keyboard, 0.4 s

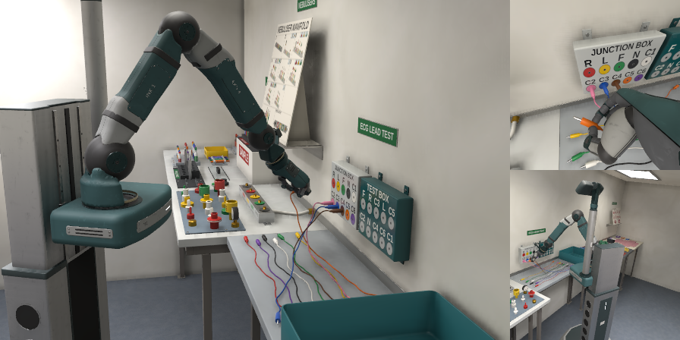R 118 411 1513, -3 76 65, 87 34 -36, 1, tips 18 34 106, 19 55 108, 6 45 63. Base. Camera 575, 0 22 98, 100 0 0

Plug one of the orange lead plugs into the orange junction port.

> d2 r21 s28 i5 e13 j6 x1 thumb -1 -3 2 index -1 1 1 middle 0 0 1
